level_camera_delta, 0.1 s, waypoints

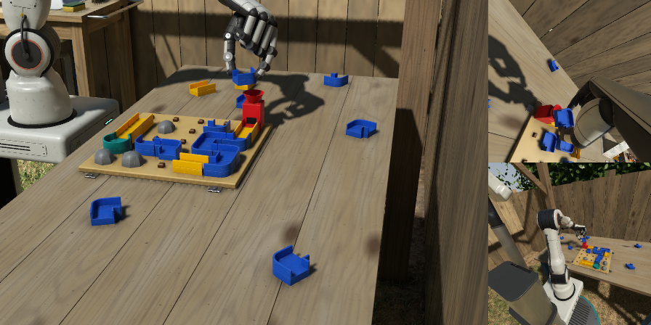R 1 397 1382, -18 90 -40, 90 -2 -44, 29, tips 21 32 176, 21 100 178, 9 64 90, -15 60 80, -31 59 72. Base. Camera 545, 0 42 91, 100 1 0

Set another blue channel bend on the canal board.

R389531416500550502484t501512498i501487498m500499500r501499501l501500500 B500501500
